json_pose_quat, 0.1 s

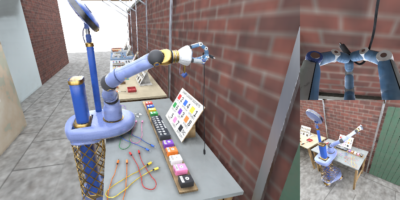R 546 -463 1490, 100 -4 3, 2 90 44, 1, tips 0 -9 131, 10 3 133, -6 2 133. Base. Camera 112 -1262 1618, 17 91 -38, 98 -19 -2
{"arm": {"position": [0.546, -0.463, 1.490], "rotation": [0.701, 0.171, 0.676, 0.150], "gripper": 0.001, "thumb": [0.000, -0.009, 0.131], "index": [0.010, 0.003, 0.133], "middle": [-0.006, 0.002, 0.133]}, "base": [0.000, 0.000, 0.000]}

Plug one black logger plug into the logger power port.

{"arm": {"gripper": 0.002, "thumb": [0.000, 0.001, 0.124], "index": [-0.009, -0.005, 0.117], "middle": [0.014, -0.008, 0.115]}}
